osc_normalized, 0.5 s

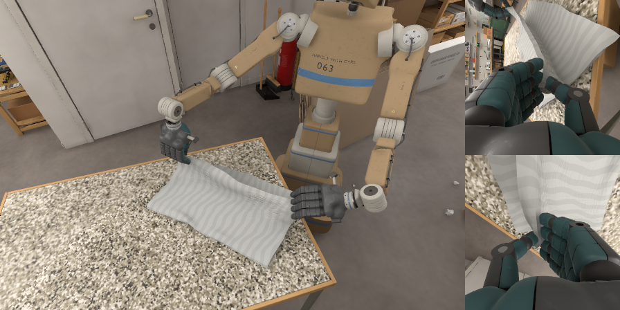R 573 -572 143, 3 -1 -100, 99 -17 3, 0, tips 0 -21 180, 43 4 183, 14 4 183, -14 4 183, -43 4 183. L 649 -21 132, 9 -86 -51, -41 43 -80, 0, tips 0 15 181, 43 -8 184, 14 -8 184, -14 -8 184, -43 -8 184. Camera 1260 -39 1049, -63 -25 -74, -35 94 -3

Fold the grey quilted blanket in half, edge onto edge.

[-0.007, 0.002, -0.012, 0.004, 0.010, 0.001, 1.00, 0.000, 0.000, 0.000, 0.000, 0.000, 0.000, 0.000, 0.000, 0.000, 0.000, 0.000, 0.000, 0.000, 0.000, 0.000, -0.013, 0.000, -0.007, 0.002, -0.006, -0.009, 1.00, 0.000, 0.000, 0.000, 0.000, 0.000, 0.000, 0.000, 0.000, 0.000, 0.000, 0.000, 0.000, 0.000, 0.000, 0.000]
